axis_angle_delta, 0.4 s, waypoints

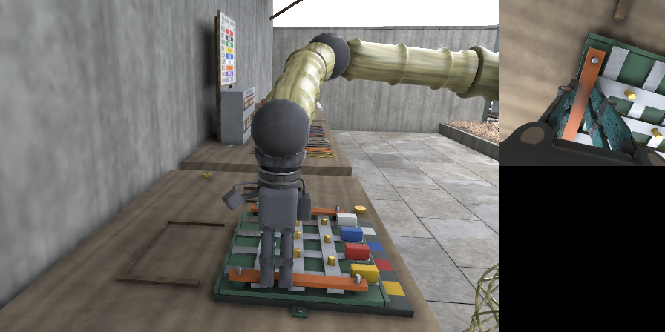R 793 145 56, 0 1 -100, -25 -97 -1, 24. Base. Camera 907 664 373, -13 -96 -26, -99 13 1

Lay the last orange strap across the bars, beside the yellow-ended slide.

position: 0.0 0.0 0.0; rotation: 0.85 0.52 0.10 0.1; gripper: 3.8
base: 0.0 0.0 0.0
